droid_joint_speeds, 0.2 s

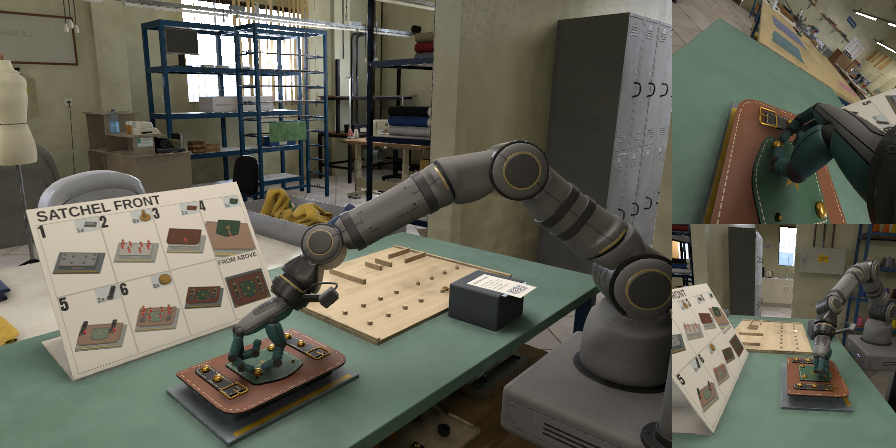R joints -38 43 13 76 23 26 -30, 419 481 47, -12 15 -98, 50 86 7, 4, tips 15 26 91, 16 48 92, 6 37 57. Torso joints 505. Base. Camera -171 876 450, 70 -67 -24, -69 -72 -1

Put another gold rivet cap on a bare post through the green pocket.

[0.01, 0.01, 0.01, 0.02, 0.01, -0.02, -0.02, 1.00, 0.000, 0.000, 0.000, 0.000, 0.000, 0.000, 0.000, 0.000, 0.000, 0.000, 0.000, 0.000, 0.00]
